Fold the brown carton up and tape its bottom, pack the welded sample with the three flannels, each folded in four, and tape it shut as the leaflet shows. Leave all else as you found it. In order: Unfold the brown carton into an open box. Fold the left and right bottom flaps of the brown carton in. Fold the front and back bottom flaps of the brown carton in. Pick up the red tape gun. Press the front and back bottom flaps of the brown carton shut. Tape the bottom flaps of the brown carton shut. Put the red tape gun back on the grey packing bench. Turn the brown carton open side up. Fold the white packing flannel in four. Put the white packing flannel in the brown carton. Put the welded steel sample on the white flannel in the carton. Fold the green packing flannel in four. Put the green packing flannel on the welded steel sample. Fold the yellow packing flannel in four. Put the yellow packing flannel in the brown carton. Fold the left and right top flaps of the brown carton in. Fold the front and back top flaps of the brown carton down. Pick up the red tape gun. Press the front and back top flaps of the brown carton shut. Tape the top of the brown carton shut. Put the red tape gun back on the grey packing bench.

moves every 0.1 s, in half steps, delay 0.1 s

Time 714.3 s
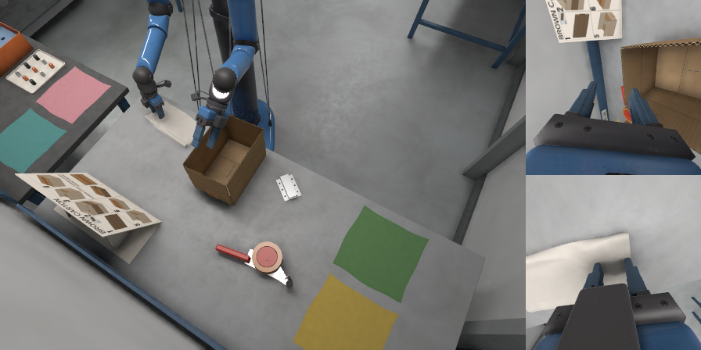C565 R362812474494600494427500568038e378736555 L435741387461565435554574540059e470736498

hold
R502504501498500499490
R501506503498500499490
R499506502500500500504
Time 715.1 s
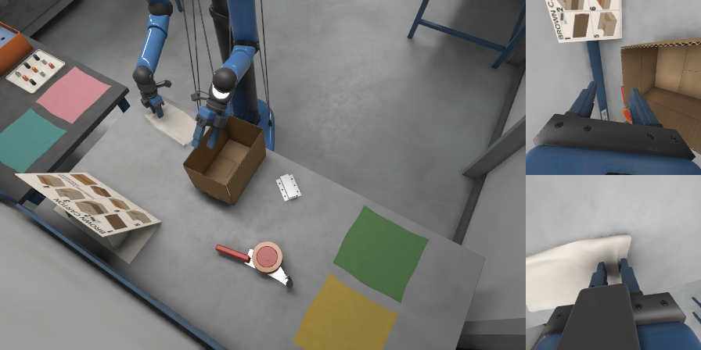C565 R362812474494600494427500568027e378736555 L435741387461565435554574540059e470736498

hold
hold
R500504500500500500492
hold
R500504500500500500503
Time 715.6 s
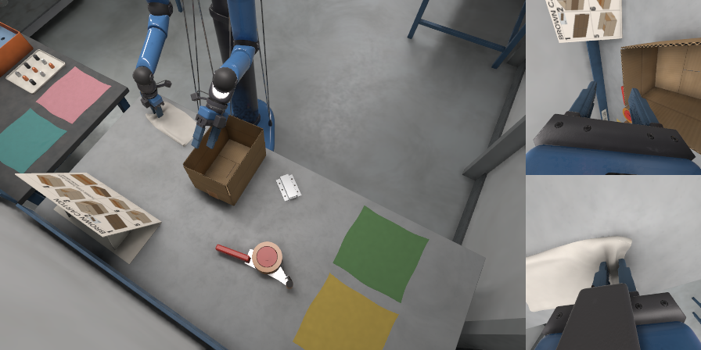C565 R362812474494600494427500568019e378736555 L435741387461565435554574540059e470736498

hold
R500506500498500499495
hold
R499504502500500500490
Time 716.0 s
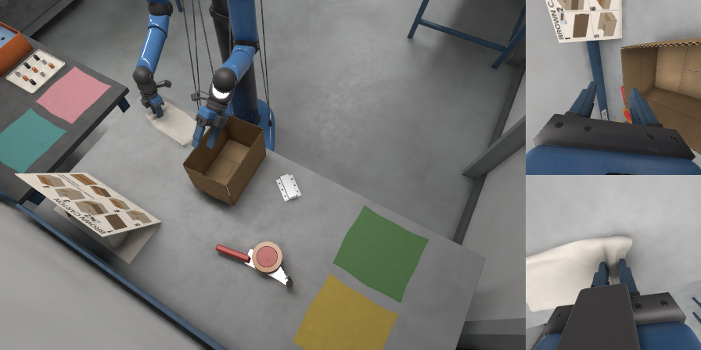C565 R362812474494600493427500568022e378736555 L435741387461565435554574540059e470736498

R499504502500500500490
R499506502500500500490
R502506501500500500504
R502504501500500500497
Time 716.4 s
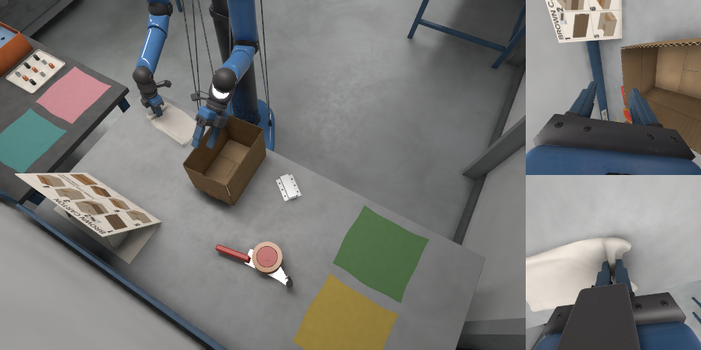C565 R361812474494600494427500568013e378736555 L435741387461565435554574540059e470736498

hold
R499506502
hold
hold
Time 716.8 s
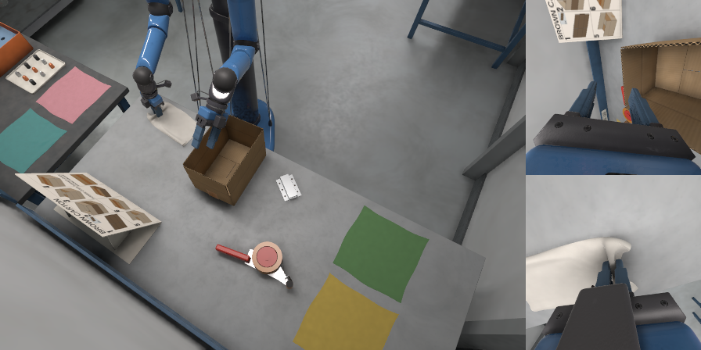C565 R362812474494600494427500568011e378736555 L435741387461565435554574540059e470736498

hold
R499506502500500500494
R499506502500500500494
R500504500500500500495
R500506500500500500495
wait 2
R501498498
